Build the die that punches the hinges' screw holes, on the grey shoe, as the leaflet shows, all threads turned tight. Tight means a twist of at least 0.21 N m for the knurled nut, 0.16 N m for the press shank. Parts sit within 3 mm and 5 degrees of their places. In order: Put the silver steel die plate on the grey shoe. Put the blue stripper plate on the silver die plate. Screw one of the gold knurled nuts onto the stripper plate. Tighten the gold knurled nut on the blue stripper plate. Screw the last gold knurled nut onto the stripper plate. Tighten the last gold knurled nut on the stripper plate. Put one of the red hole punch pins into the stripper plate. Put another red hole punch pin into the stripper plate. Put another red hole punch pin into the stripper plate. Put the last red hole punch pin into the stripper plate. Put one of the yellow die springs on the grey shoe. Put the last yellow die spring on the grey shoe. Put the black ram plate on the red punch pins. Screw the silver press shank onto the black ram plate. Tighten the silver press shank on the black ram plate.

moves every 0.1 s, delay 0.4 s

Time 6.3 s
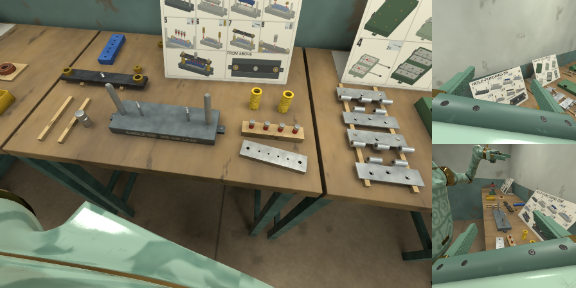C557 R578541301409509540536469588110e610587232 L459502356564508577574521436110e375545291

hold
R503497499 L500500499
R508492497
R515486495
R522480493
R526477492
R526476491
R521480493
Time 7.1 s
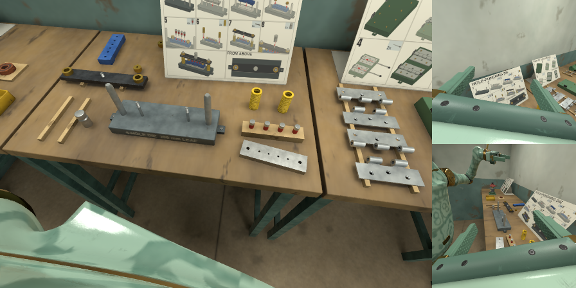C557 R582538299409509540536469588110e613585232 L459502356564508577574521436110e375545291

R515486495
R508492497
hold
R500499500
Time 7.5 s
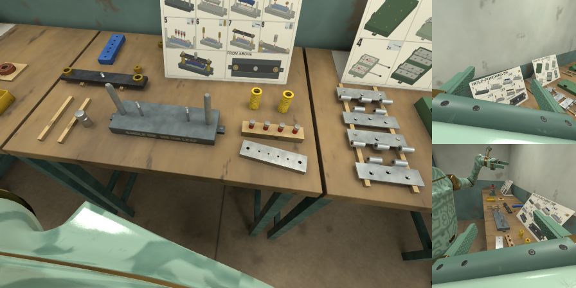C557 R592528296409509540536469588110e619576231 L459502356564508577574521436110e375545291

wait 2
L500500500
L500502501499500500500
L500507503497501499500
L502513506496501499500e504508504
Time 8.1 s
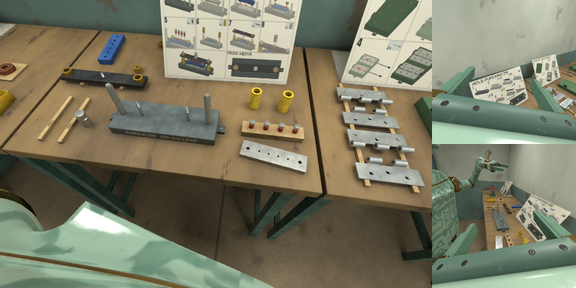C557 R595526296409509540536469588110e621574231 L459502356564508577574521436110e375545291

L503518508495501499500e506512506
L506523509493502499500e507515507
L510527509491504499500e509516509
Re499501503 L515531508490505499500e511518511
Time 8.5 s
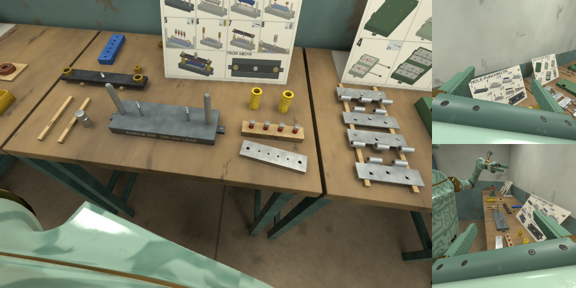C557 R594526296409509540536469588110e621574231 L459505358565510576574518435110e376547292

L521535506489507499500e514520513
L528538504489509500500e517520515
L536539500489510501500e520519517
L544539494489512502500e524517520
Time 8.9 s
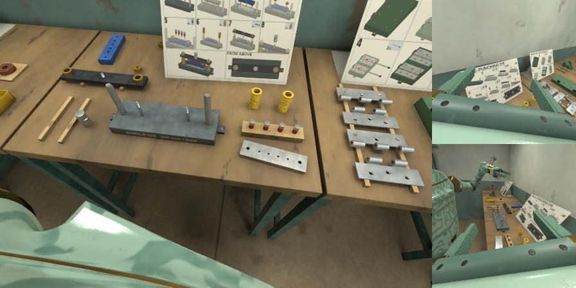C557 R595526296409509540536469588110e620574231 L464518362569519570570508429110e380555295

L550539488490515503500e527515522
L555538482491517505500
L559536475492518507500
L560535467493519508500e535505525
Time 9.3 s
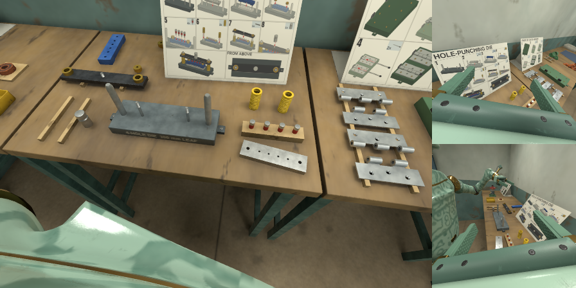C557 R594526296409509540536469588110e620574232 L477533362577529557560497420110e386562301

L558533462495520509500e535500524
L553532458497520511500e536496523
L548532455499520513500e537493522
L541532454501520513500e536489520
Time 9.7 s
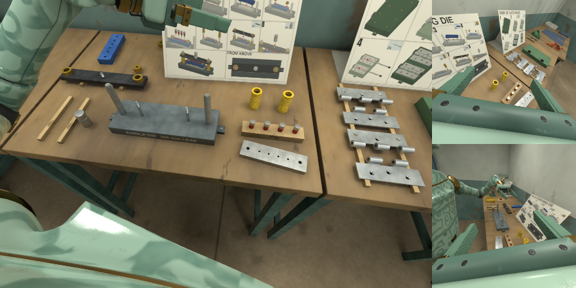C557 R594526295409509540536469588110e620574231 L506552351586544527535489407110e403568314

L533531456502519514500e534487517
L525531459503517514500e533486514
L518530464504516514500e529483512
L511528470505514513500e526484510
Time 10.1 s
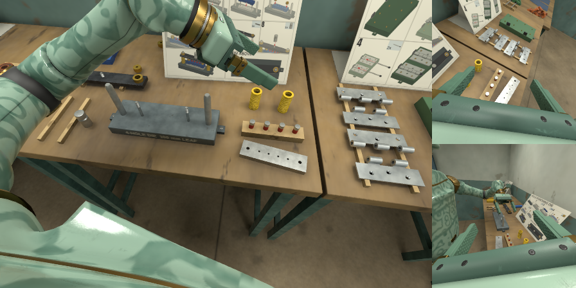C557 R594526295409509540536469588110e620574232 L529566332580560500506491401110e420564324

L506525475505512512500e523484508
L502522481505510511500e519484507
L500518486504508509500e516487505
L499514490503506507500e513491503
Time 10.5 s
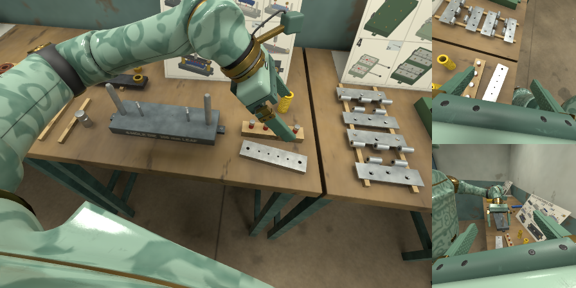C557 R594526296409509540536469588110e620574231 L538580315564576486483496402110e433558329

L499509493503504505500e509493502
L499505496502502503500
hold
hold
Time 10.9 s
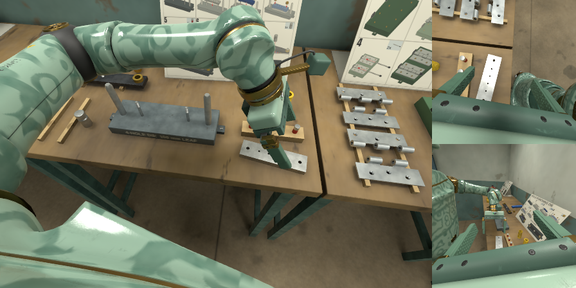C557 R594526295409509540536469588110e620574232 L539588309551584484471499404110e439553331

hold
hold
hold
L499499499
hold
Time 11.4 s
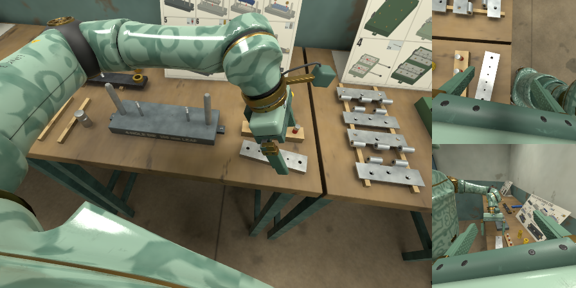C557 R594526295409509540536469588110e620574232 L538590307548586484469500405110e442551332

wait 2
L500506503
L501514507
L502523511
L502530515499500500466
L502534516
L502532516
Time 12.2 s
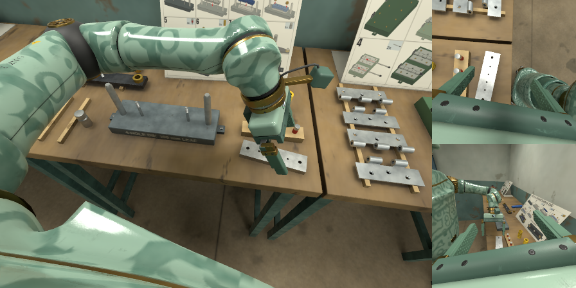C557 R594526295409509540536469588110e620574232 L539593309548586484469500405110e441553331

L501524512
L501515507
L501507503
hold
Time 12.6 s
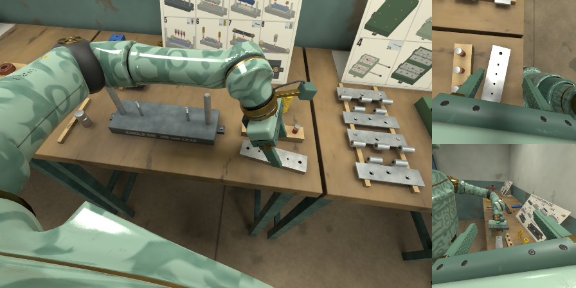C557 R594526295409509540536469588110e620574231 L540606315548586483469499405076e441558330

hold
L499506500
L498514500
L498516500
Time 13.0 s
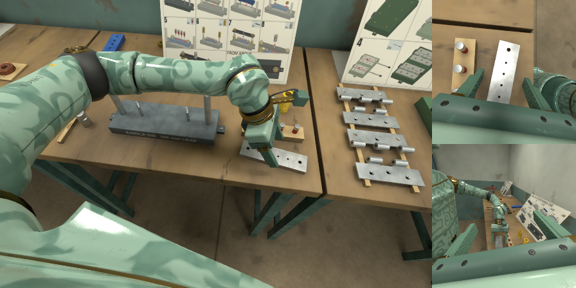C557 R594526295409509540536469588110e620574232 L540612318548586484469499405076e441562329

L499514500
L500508499
hold
hold
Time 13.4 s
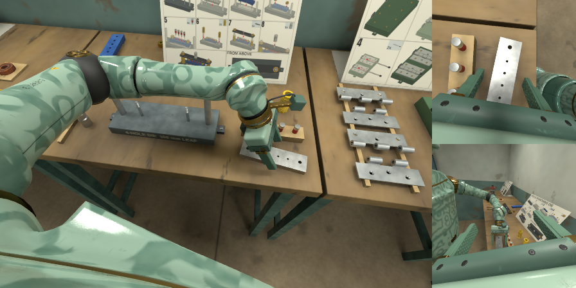C557 R594526295409509540536469588110e620574232 L539617318548586484469499405076e441564328

L499499500500500500460
L499499500500500500460
L500499499500500500473
hold
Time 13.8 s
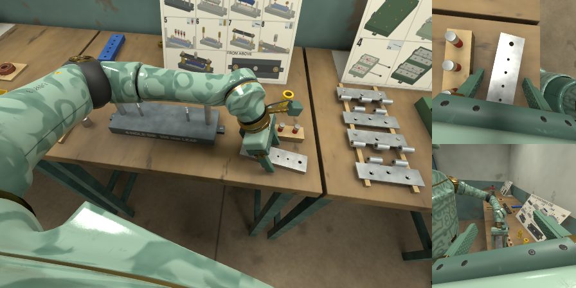C557 R594526295409509540536469588110e620574232 L540619318548586484469499405076e441565328

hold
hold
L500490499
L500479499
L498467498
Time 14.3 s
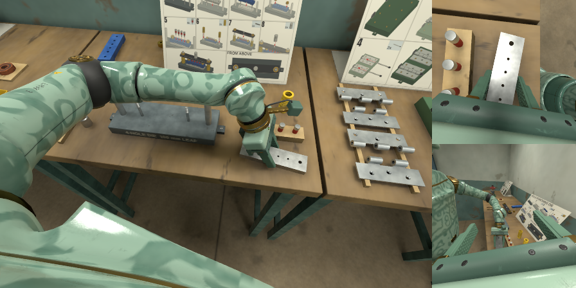C557 R594526295409509540536469588110e620574231 L539619318548586484469499405048e441565327

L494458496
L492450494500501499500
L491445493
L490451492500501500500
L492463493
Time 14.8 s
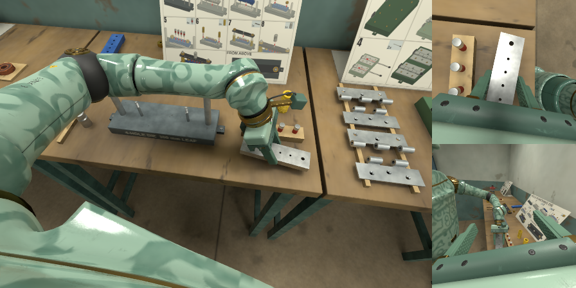C557 R594526295409509540536469588110e620574231 L538610317547587484469499405048e440559329

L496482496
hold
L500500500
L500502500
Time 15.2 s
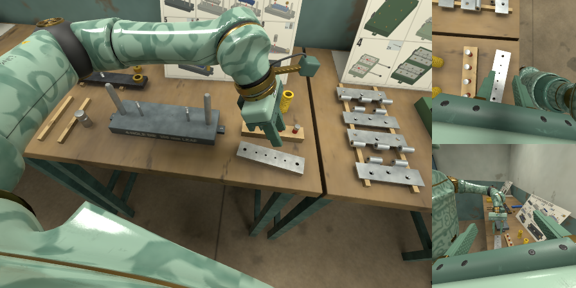C557 R594526295409509540536469588110e620574232 L535587315548586484468500405035e437548332

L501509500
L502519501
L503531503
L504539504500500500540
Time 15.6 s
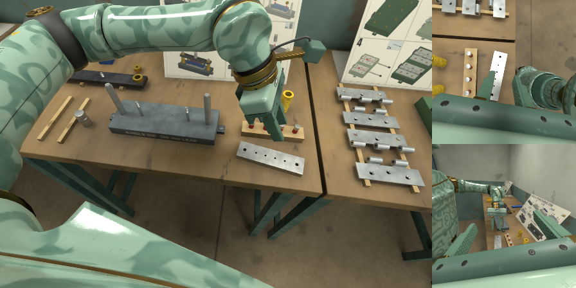C557 R594526295409509540536469588110e620574231 L535585314548586483467500405035e437548332

L505541504500500500540
L504538504500500499533
L503528503
L502518502
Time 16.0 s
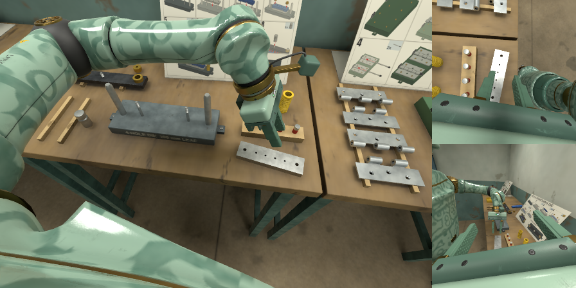C557 R594526295409509540536469588110e620574232 L536596315547586483467499405035e438555331

L501508501
hold
hold
L499506499
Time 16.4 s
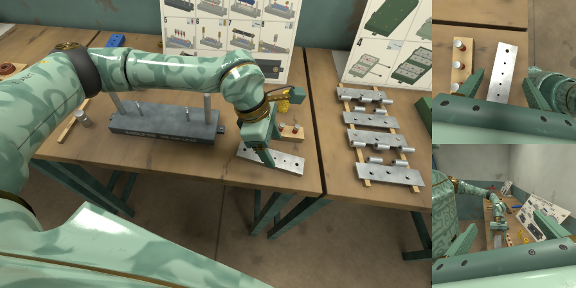C557 R594526295409509540536469588110e620574231 L538611317548586483467499406076e439562329

L498513499
L499516499
L499514500
L499508500
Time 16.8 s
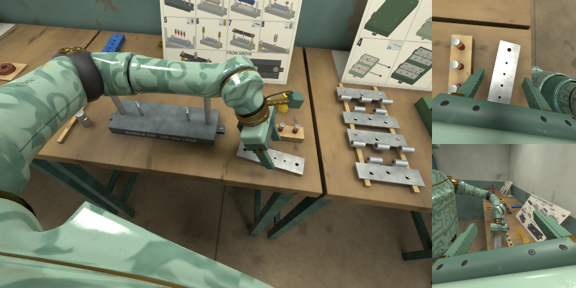C557 R594526295409509540536469588110e620574232 L538612317548586483467500405076e439563328

hold
hold
L500499499500500501460
L500499499500500501460
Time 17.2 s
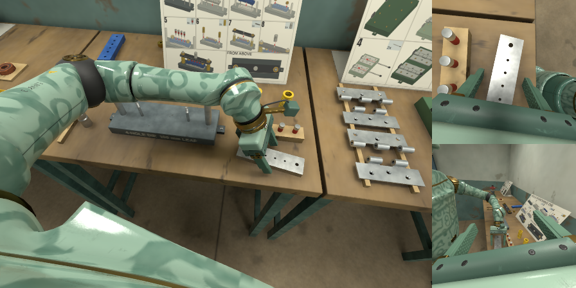C557 R594526295409509540536469588110e620574232 L537619317548586483467499405076e438565327

L500499500500500500479
hold
hold
hold
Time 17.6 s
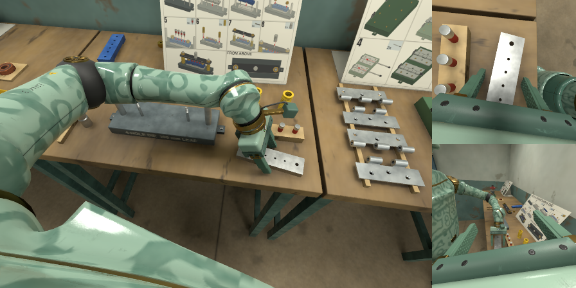C557 R594526295409509540536469588110e620574232 L537619317547586483467499405047e439565327

L500490499
L499479499
L497464497
L493452494
L492446493500501499500
L492446493
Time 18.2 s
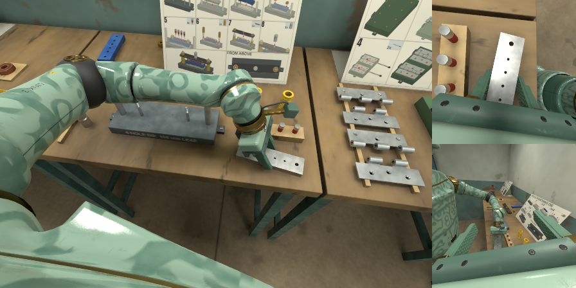C557 R594526295409509540536469588110e620574231 L537617316547587483467499405048e439563328

L492448493500501499500
L493451494
L495461495
L496473497
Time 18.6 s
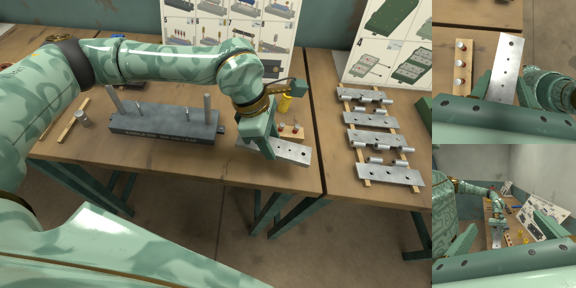C557 R594526295409509540536469588110e620574231 L534597314547586482467499406048e436553331

L498485498
hold
hold
hold
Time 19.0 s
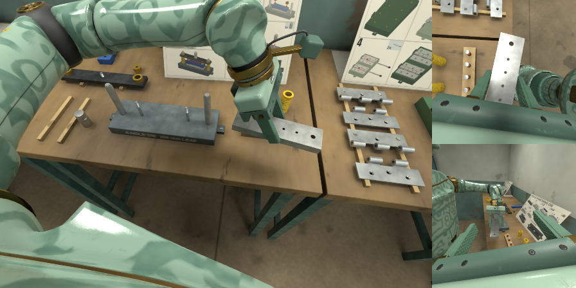C557 R594526295409509540536469588110e620574231 L532581312547586482466499406048e435545332

B501501501
B503503503
B507507506
B510511509
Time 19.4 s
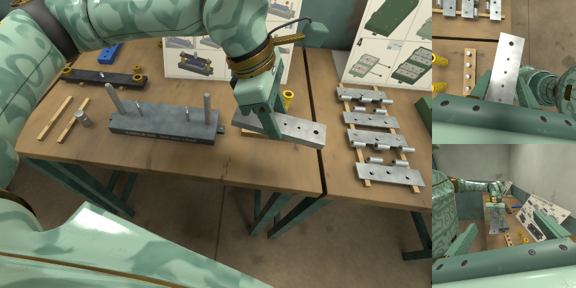C557 R594526295409509540536469588110e620574231 L532578312548586482466499406048e435544332

B513515513
B516518516
B519521517
B521523519
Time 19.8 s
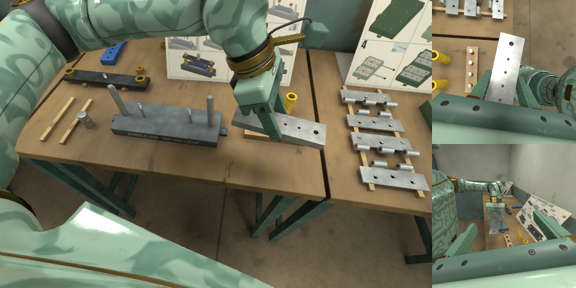C557 R594526295409509540536469588110e620574232 L532578312547586482466499406048e435544332

B523524521
B523525522
B524527523
B524527523
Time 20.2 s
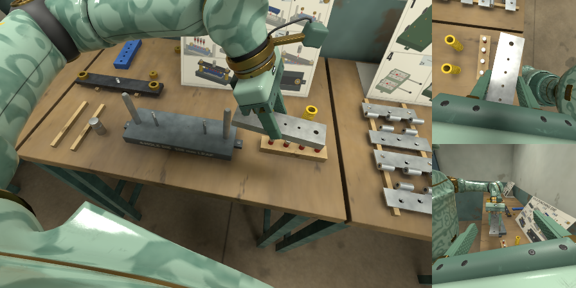C557 R594526295409509540536469588110e620574231 L532578312548586482466499406048e435544332

B524526522
B523525521
B521524520
B519521519
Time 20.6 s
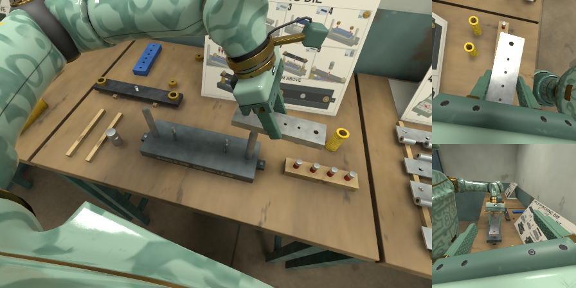C557 R594526295409509540536469588110e620574231 L532578312548586482466499406048e435544332

R499499498 B517519516
B514516513
B511512511
B508508508
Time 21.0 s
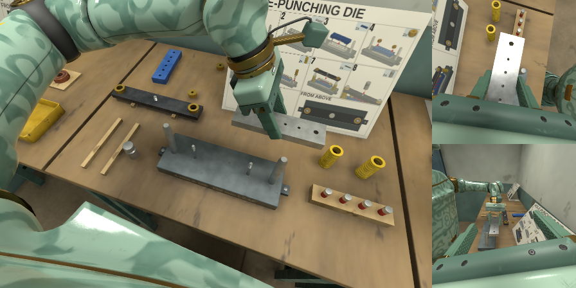C557 R594526295409509540536469588110e620574231 L532578312548586482466499406048e435544332

B505505504
hold
hold
hold
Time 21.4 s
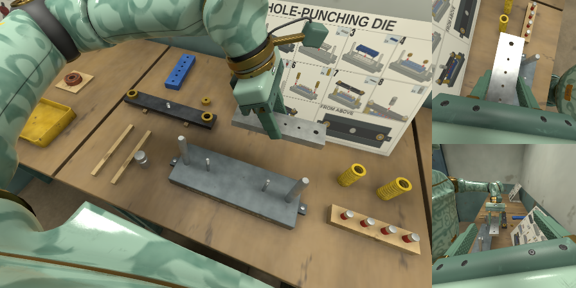C557 R594526295409509540536469588110e620574231 L532578312548586482466499406048e435544332

hold
hold
L492502495
L484507488500501500500
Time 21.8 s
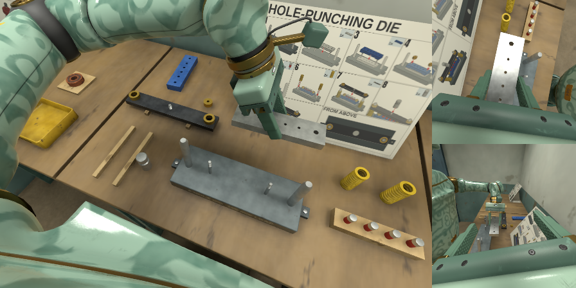C557 R594526295409509540536469588110e620574232 L532578312548586482466499406048e435544332

L476514481500502500500
L471520477
L470522475500502500500
L472521477499503500500
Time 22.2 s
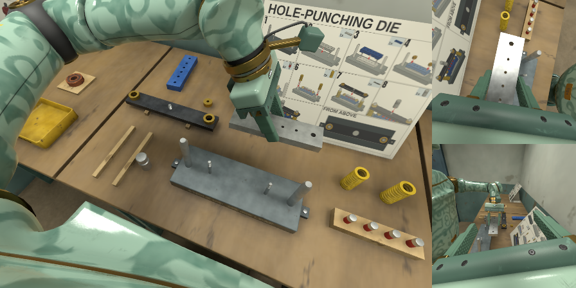C557 R594526295409509540536469588110e620574231 L528580310547586482466499406048e432545332

L482517485
L492513493
L497506497
L499500499
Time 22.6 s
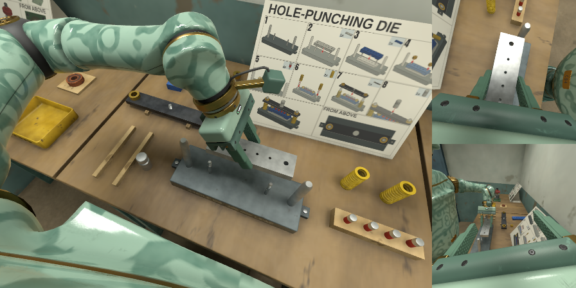C557 R594526295409509540536469588110e620574231 L516591300547586480463499407048e420551328

hold
hold
L500499499
L500502499
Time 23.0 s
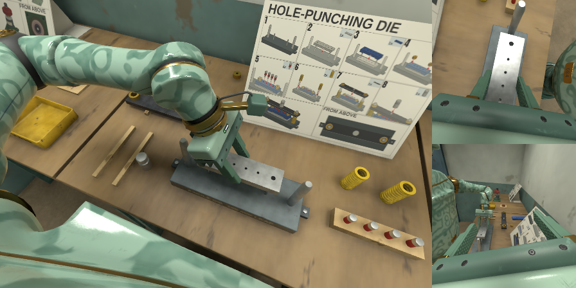C557 R594526295409509540536469588110e620574231 L514595298547586480462499407048e418554327

L500504499
L499503499
L499502499
L499502499
hold
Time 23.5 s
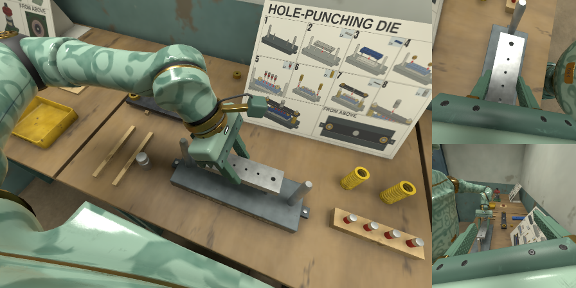C557 R594526295409509540536469588110e620574231 L514597298547586480462499407048e419555327

hold
hold
L500501500
L500505500501500500500
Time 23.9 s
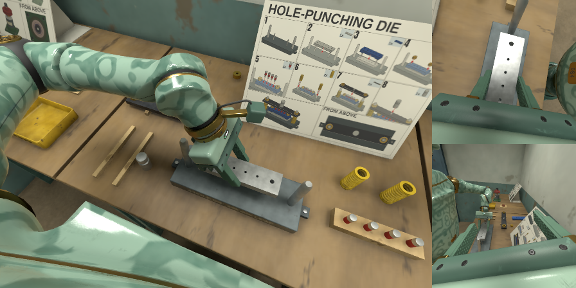C557 R594526295409509540536469588110e620574231 L514600298546586480462499407048e418556326

L499506499
L499506499
hold
L499498500
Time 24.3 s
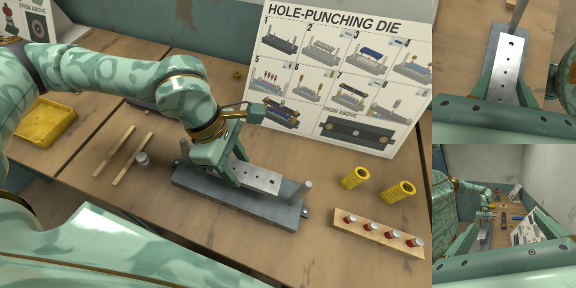C557 R594526295409509540536469588110e620574231 L515601298546586480462499407048e419557326

hold
hold
L499506499
L500514499
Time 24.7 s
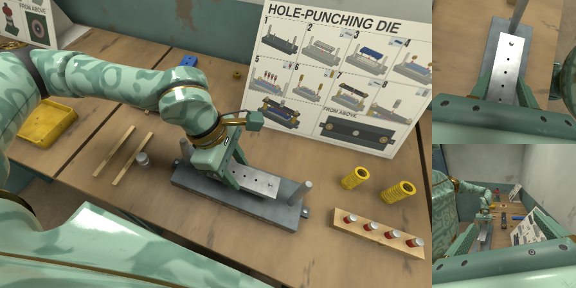C557 R594526295409509540536469588110e620574231 L514604298546587481462500407048e419558326

L500514500
L499510500
L499504500
L499499500
hold
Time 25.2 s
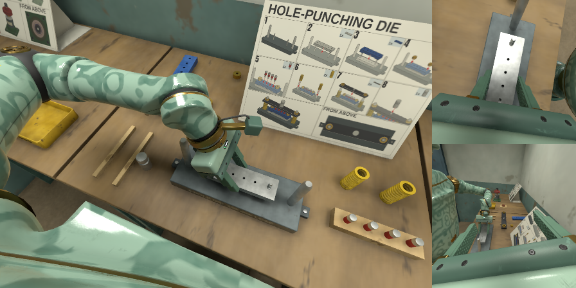C557 R594526295409509540536469588110e620574231 L515609298546587481462499407048e418561325

hold
L500499499500500500514
hold
hold
hold
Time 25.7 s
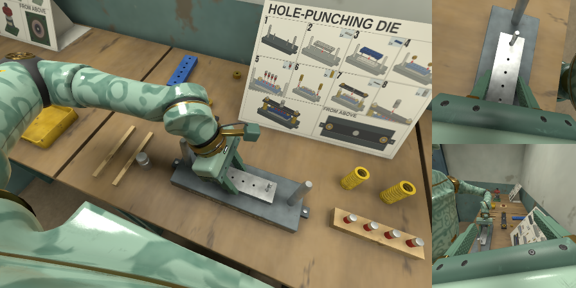C557 R594526295409509540536469588110e620574231 L514611298546587481462499407048e418562324

hold
hold
hold
L500490500
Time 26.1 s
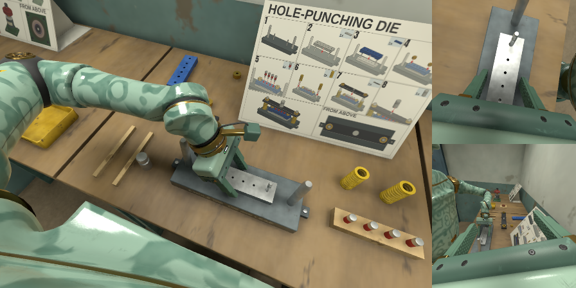C557 R594526295409509540536469588110e620574231 L515611298546587480462499407062e418562324

L499480501
L498475505500498500500
L496475511500495500500
L491479523500489499500
L488483535500484499500
L485485542500482499500
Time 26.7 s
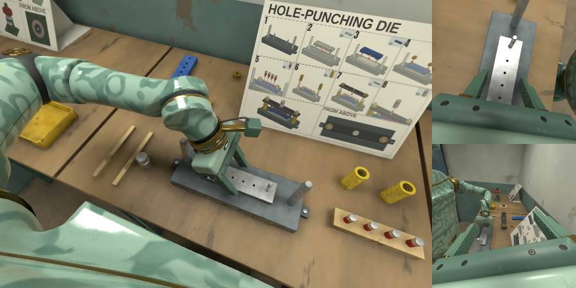C557 R594526295409509540536469588110e620574232 L514606298546586481462499407062e418558325

L484486544500482499500
L484488545500482499500
L484490545500482499514
L485493542500482499500
